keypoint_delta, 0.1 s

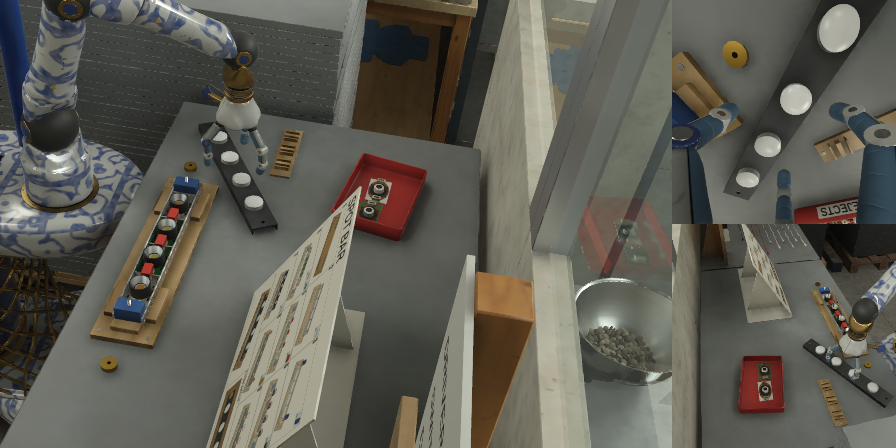R -109 1056 1421, 0 100 0, 93 0 37, 110, tips 0 -63 146, 54 31 147, -54 31 147. Base. Camera 1110, 6 65 76, 100 -10 0

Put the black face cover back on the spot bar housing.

R500503499496501499504500503t500499500i500500500m500500500 B500500500
